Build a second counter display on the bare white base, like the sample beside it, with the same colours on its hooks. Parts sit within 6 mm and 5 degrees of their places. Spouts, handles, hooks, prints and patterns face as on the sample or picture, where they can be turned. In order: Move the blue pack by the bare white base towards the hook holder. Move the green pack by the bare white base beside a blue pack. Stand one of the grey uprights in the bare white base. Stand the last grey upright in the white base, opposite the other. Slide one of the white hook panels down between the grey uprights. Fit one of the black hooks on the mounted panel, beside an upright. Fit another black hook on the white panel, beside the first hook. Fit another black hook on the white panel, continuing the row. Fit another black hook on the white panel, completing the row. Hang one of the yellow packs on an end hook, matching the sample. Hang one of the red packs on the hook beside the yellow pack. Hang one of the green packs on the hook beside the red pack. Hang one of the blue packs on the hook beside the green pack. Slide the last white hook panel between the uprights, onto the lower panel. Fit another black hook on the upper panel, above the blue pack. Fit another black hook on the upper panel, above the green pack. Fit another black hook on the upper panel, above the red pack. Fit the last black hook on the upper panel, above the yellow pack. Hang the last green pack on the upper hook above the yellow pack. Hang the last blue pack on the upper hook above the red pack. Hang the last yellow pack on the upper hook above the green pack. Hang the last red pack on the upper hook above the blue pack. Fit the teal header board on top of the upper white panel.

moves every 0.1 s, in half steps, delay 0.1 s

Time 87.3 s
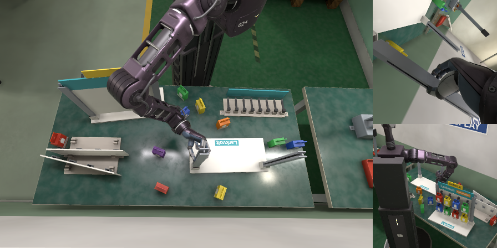C570 R519680281506508400600496506020t512523604i521555606m504556605r491534550l483532546e466614316

R500500500
R502506499
R502510499498500501500
R504512501
R504512501
R502510501
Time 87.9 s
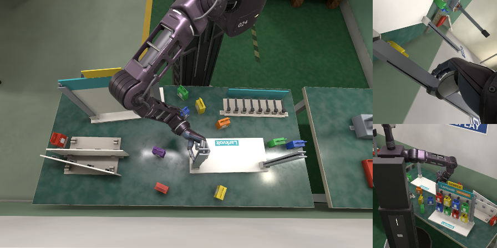C570 R519682281506507400600496506020t512523604i521555606m504556605r491534550l483532546e467616316

R500510500e500512506
R501510502
R501512502
R502512501
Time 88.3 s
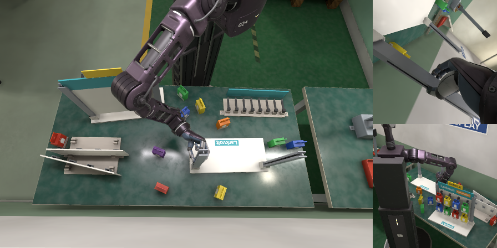C570 R519684281506507400600496506020t512523604i521555606m504556605r491534550l483532546e468618317

R502516499
R500516500502500499500
R500516500e500514506
R501518502e500514508
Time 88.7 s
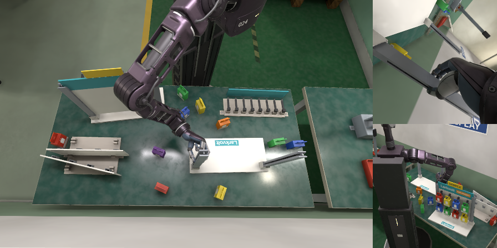C570 R519686281506507400600495506020t511523604i520555606m504556605r491534550l483532546e469620317

R501518502e500514508
R501516502
R501518502
R500516500
